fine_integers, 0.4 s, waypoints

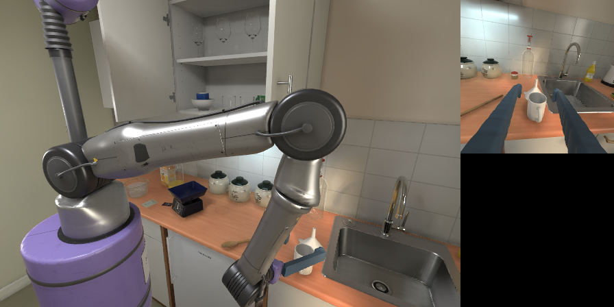R 722 -118 1035, 85 40 -33, 43 -90 0, 119. Camera 170 -664 1652, 38 87 -30, 92 -40 0
72196,-11818,103513,-23165,-5257,-16466,11902

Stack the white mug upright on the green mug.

74744,-10829,95032,-23164,-5261,-16458,11902
